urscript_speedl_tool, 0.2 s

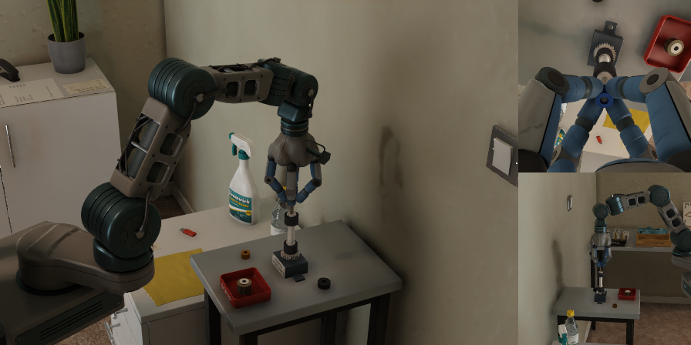R 80 830 1432, 0 100 0, -99 0 11, 12, tips 0 -16 156, 15 0 156, 0 15 156, -15 0 156. Base. Camera 1028, 0 47 88, 100 -1 0

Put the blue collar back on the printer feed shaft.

speedl(in_tool([0.000, 0.001, 0.024, 0.01, -0.01, -0.04]), a=5)
rq_move(255)
set_thumb([0.000, 0.000, 0.000])
set_index([0.000, 0.000, 0.000])
set_middle([0.000, 0.000, 0.000])
set_ring([0.000, 0.000, 0.000])
set_base([0.000, 0.000, 0.00])
